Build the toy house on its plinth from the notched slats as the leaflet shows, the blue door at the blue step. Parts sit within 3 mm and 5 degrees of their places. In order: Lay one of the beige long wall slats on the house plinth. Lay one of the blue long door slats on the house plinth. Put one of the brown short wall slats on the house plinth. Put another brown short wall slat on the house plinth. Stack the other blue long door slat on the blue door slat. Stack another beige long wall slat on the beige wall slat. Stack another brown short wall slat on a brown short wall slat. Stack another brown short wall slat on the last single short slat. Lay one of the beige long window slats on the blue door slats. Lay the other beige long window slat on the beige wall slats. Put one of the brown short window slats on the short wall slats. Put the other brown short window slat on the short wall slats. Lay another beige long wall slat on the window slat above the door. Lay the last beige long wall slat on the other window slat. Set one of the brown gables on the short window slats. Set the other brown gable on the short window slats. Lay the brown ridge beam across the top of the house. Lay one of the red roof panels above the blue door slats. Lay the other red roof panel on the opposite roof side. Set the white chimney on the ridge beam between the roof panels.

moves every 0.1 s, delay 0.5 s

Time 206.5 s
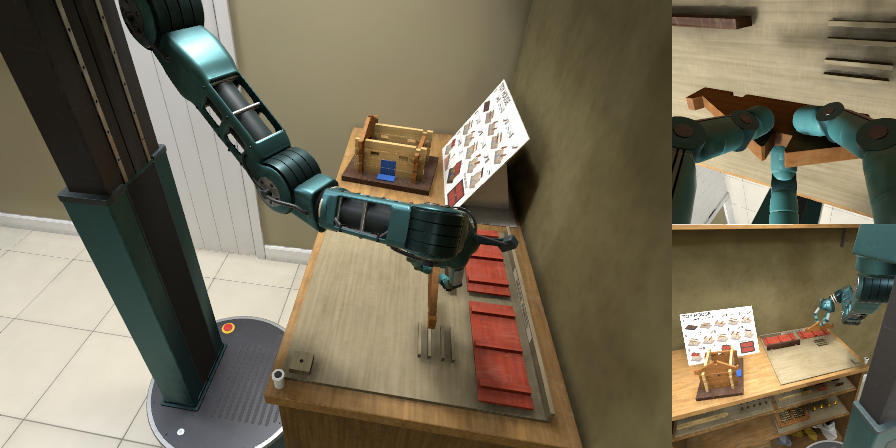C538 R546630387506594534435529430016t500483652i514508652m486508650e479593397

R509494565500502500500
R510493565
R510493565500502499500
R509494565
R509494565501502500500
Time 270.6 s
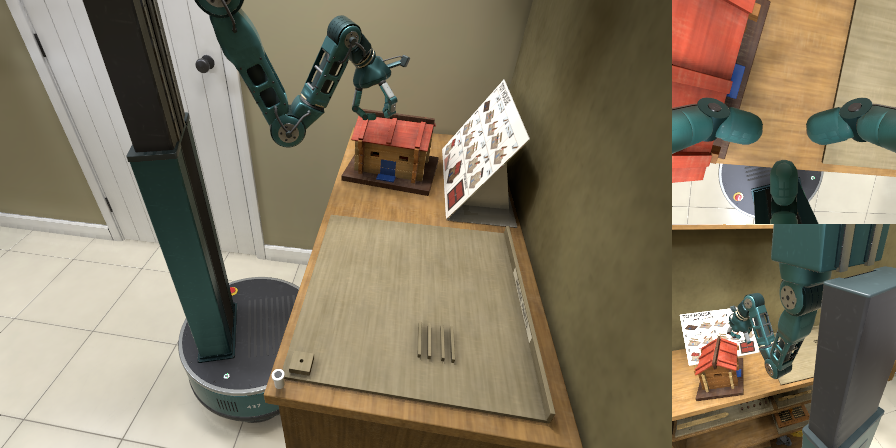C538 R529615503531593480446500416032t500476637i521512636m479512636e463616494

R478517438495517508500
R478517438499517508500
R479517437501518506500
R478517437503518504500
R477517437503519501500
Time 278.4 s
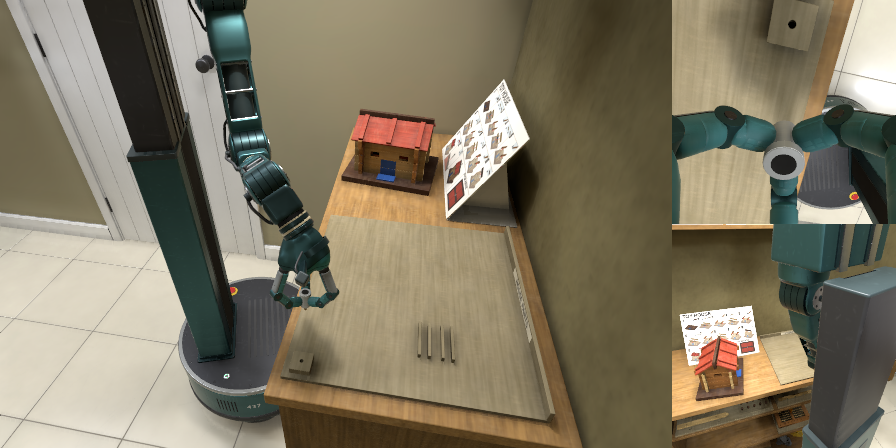C538 R487649385498598482410506542013t500485636i513508635m487507636e450613462

R525483562503487501500
R524483562503486501500
R525483562503486500500
R525482562503487500500
R525482562503487500500
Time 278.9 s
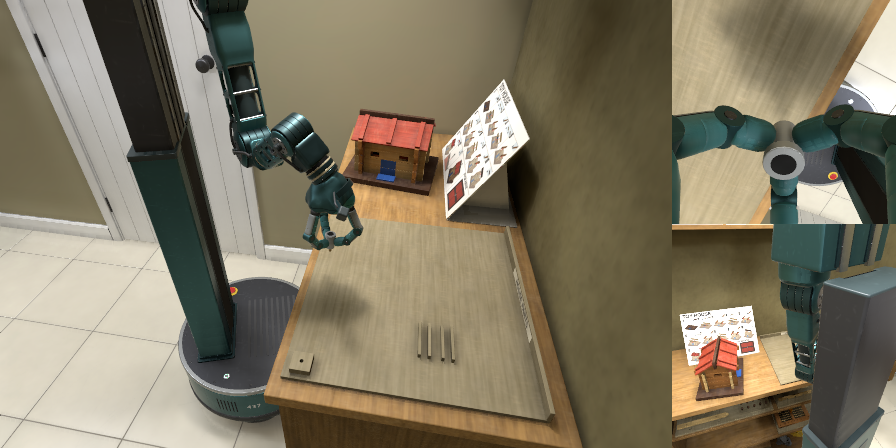C538 R499639417500599485402503520013t500485636i513508635m487507636e450617476

R525482562503486501500
R525482562503486500500
R525482562503486500500
R525482562502487500500
R526482563502487500500
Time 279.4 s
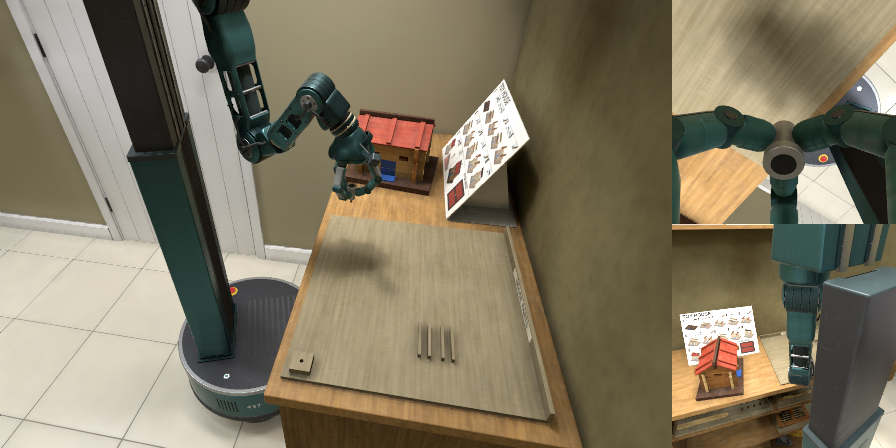C538 R510630448502599488400502497013t500485636i513508635m487507636e452618483

R526482563502486500500
R525482563503486499500
R525482563503487498500
R525484562502487499500
R525486563502486500500
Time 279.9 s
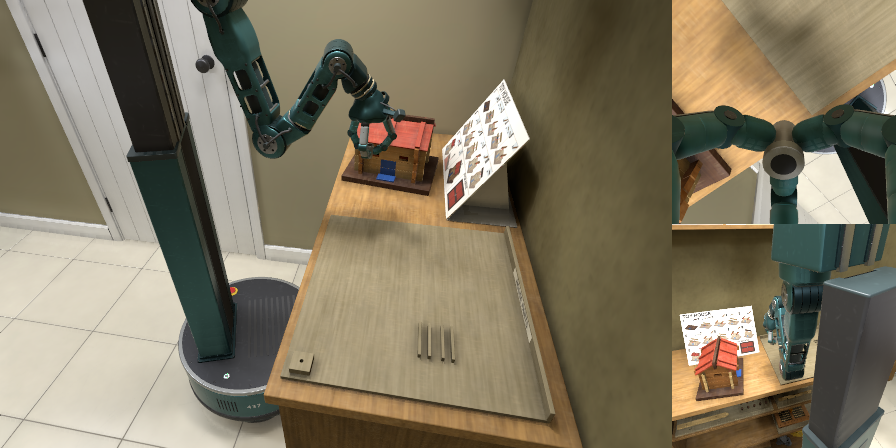C538 R522621480504600491403501474013t500485636i513508635m487507636e463616488

R525493563502486500500
R524502563502486500500
R522509556501488500500
R518512548501490499500
R513513534501493498500
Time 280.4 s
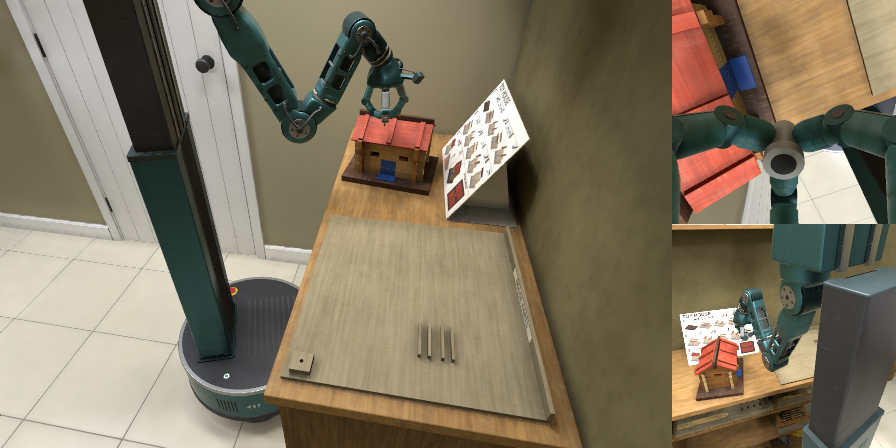C538 R535613512506600495412503452013t500485636i513508635m487507635e478609500

R509513521502495499500
R505508509t500504497i494495496m507494494
R502503503501499499500
Ri494495496m507494494
Ri494495496m507494494
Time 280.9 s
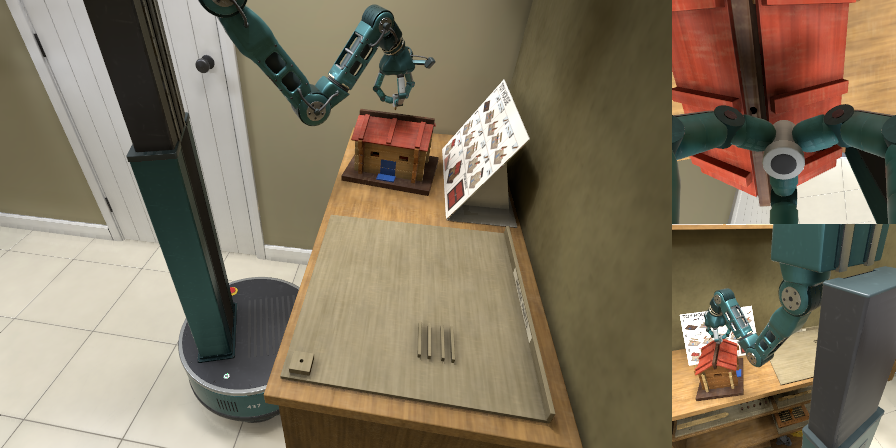C538 R544617539507600497423503436013t500485636i513508635m487507635e483605511

R500501500i494495497m507494494
R500504500500500501500i494495497m507494494
R499506500500499502500i494495496m507494494
R499506500i494495496m507494494
R500505499501500501500i494495496m507494494
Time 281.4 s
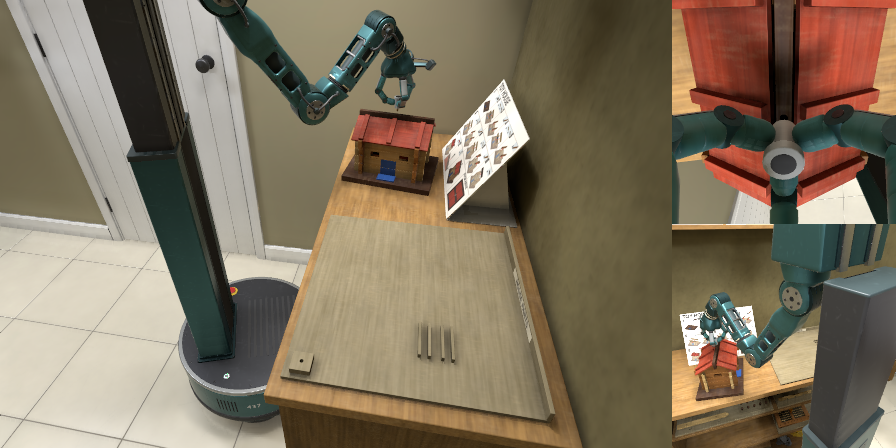C538 R546619541508600498425505434013t500485636i513508635m487507635e482605511

R500504500i494495496m507494494
R500503500i494495496m507494494
Ri494495496m507494494
R500501500i494495496m507494495
Ri494495496m507494495
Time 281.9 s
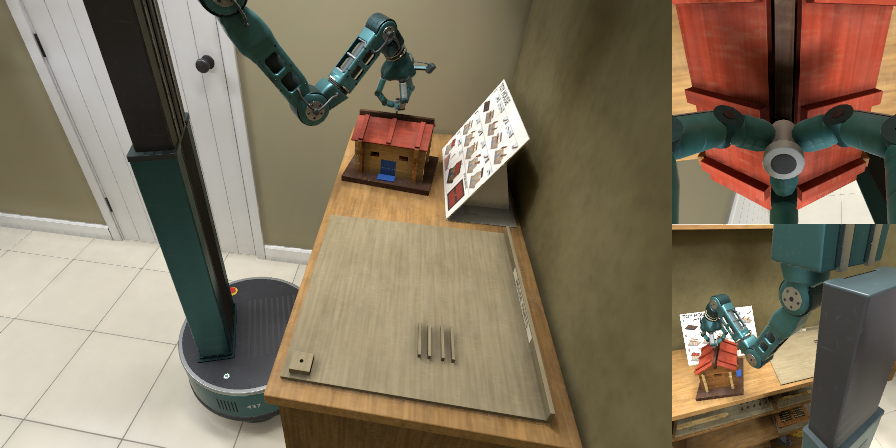C538 R545621541506600499425503434013t500485636i513507636m488507635e482606510

Ri494495496m507494494
Ri494495496m507494494
R500502500i494495496m507494494
R500504500i494495496m506494494
R500506500i494495496m506494494
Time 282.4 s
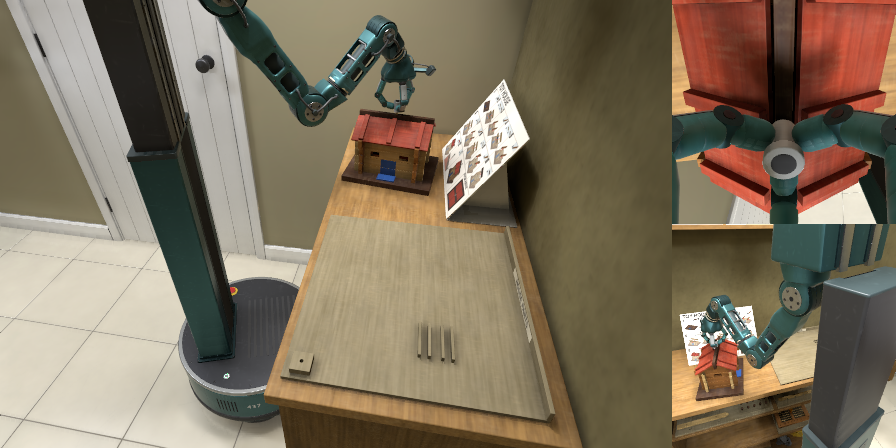C538 R545622541506600499425504434013t500485636i513507636m488507635e481606510

R500505500i494494496m506494494
R500503500i494494495m506494494
Ri495494496m506494495
Ri495494496m506494495
Ri495494496m506494495
Rt500504498i496496497m505495496
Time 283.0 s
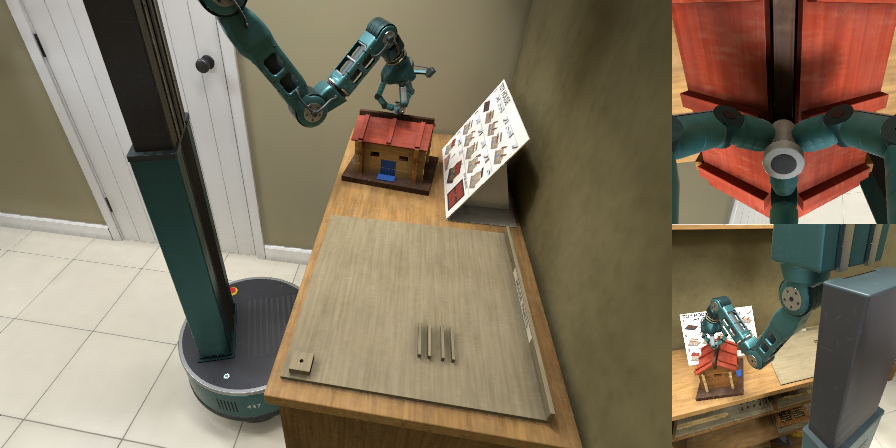C538 R545624541505600499425503434013t500485636i513507636m488507635e480606510

Rt500501499i498498499m502498499
Rt500499500i501500500m499500500
Rt500499500m499501500
Rt500498500i502501500m498501500
Rt500498500i502501500m498501500
Rt500494500i505503500m495503500
Rt500494500i506503500m494503500
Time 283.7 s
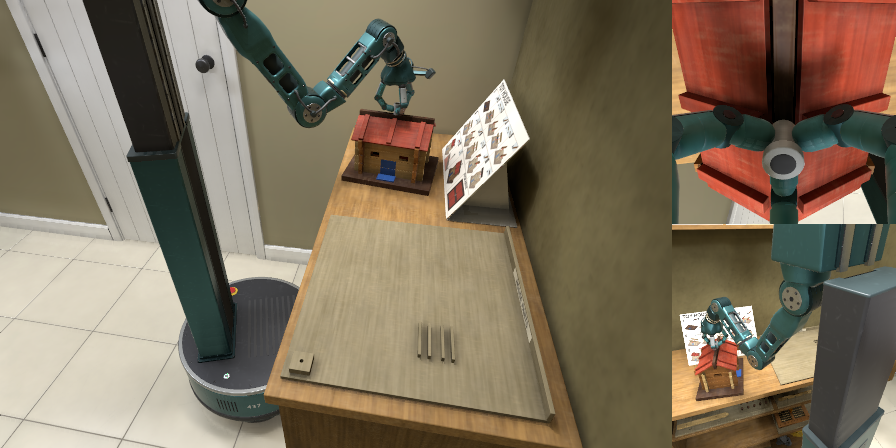C538 R545624541506600499425504434014t500484636i513508635m487507635e480607510

Ri505503501m495503501
hold
hold
hold
hold
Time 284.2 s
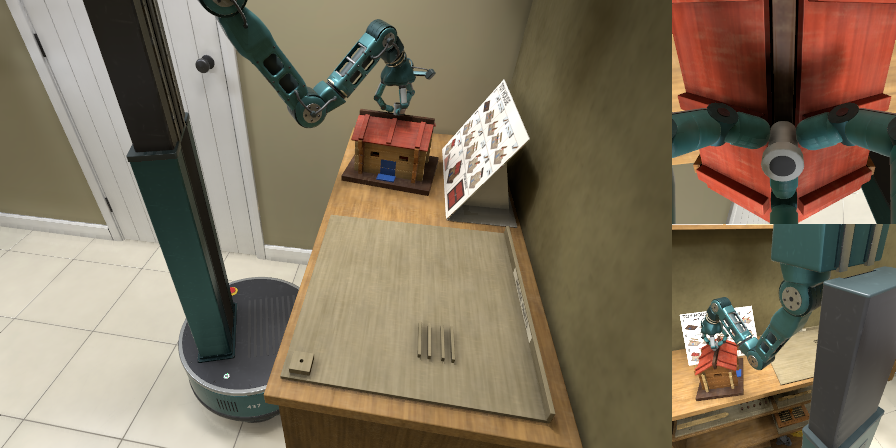C538 R545624541506600499425504434024t500479636i517510636m483510635e480607510

R500492500t500495500i504503500m495503500
R499484500t500490503i509505503m490506504
R497475499t500488509i513508511m486508511
R493471496t500484516i512507514m488507514
R485468493t500483513i514508511m486508511
R477470489t500482507i516509506m485509506
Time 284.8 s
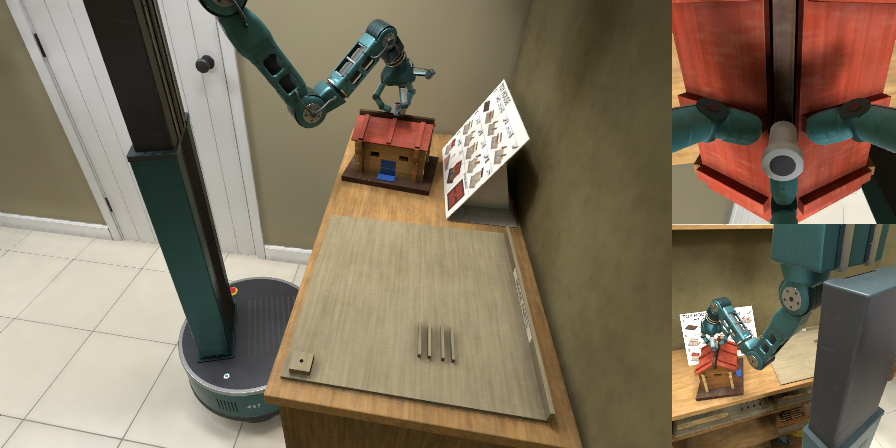C538 R545623541505600499425503434033t500475636i522513637m479512636e481606510

R469474486501500497500t500487501m488507502
R465479484503500494500t500493499
R465485484506501492500t500497499
R470491486506501492500
R482496491504501495500
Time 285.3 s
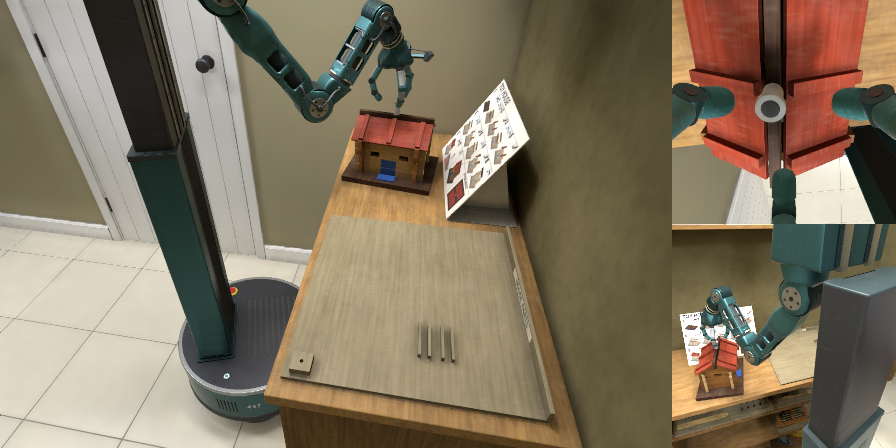C538 R540609539506600499425504434082t500450653i542525652m457525652e485603511

hold
R500500500500500500500
R501501501
hold
hold
